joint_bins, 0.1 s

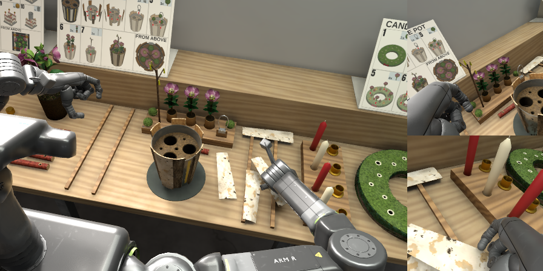R joints 101 75 -121 103 51 -53 112, 489 -444 913, 23 29 -93, 54 -83 -13, 28, tips 16 17 109, 16 76 110, 6 45 63, -10 43 56, -22 42 51. L joints 66 36 -30 121 66 -94 52, 439 96 1176, 5 -38 -92, -95 28 -17, 39, tips 15 -10 115, 15 -84 116, 6 -44 74, -10 -40 66, -21 -39 60. Torso joints 327. Base. Camera -176 -280 1796, 68 8 -73, 17 -98 6

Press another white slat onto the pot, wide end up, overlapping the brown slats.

126 132 128 128 122 144 113 34 128 128 128 128 128 128 128 128 128 128 128 128 128 128 128 128 128 128 128 128 128 128 104 128 128 128 128 128 128 128 128 128 128 128 128 128 128 128 128 128 128 128
